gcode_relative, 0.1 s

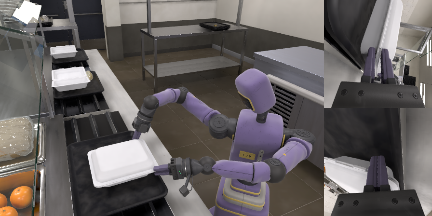R 269 -493 65, 39 -28 -88, -53 72 -46, 0. L 416 -323 72, 30 -93 -20, 6 -19 98, 9. Camera 1014 -62 680, -82 -33 -47, -38 93 0

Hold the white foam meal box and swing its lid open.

T1 G91 G1 X4.7 Y1.2 Z-1.2 A0.0 B0.0 C0.0 S4.8
T2 G91 G1 X0.0 Y0.0 Z0.0 A0.0 B0.0 C0.0 S7.5
